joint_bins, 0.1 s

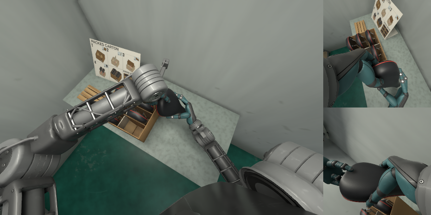R joints -45 -2 2 127 148 -20 -65, 385 -189 351, 71 70 6, 68 -71 21, 96, tips 14 -14 122, 20 110 123, 4 101 127, -13 102 121. L joints 80 7 -81 102 70 -94 136, 402 -146 425, -27 -51 -82, -69 -49 53, 33, tips 15 -21 124, 24 -69 126, 6 -69 125, -10 -40 66. Torso joints 457. Base. Head -30 68. Camera 209 -29 896, 32 -19 -93, -50 -86 0

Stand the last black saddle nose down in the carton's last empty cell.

128 128 128 128 128 128 128 237 128 128 128 128 128 128 128 128 128 128 128 128 128 128 128 128 128 128 128 41 129 117 123 127 134 126 128 134 126 128 127 127 128 128 128 128 128 128
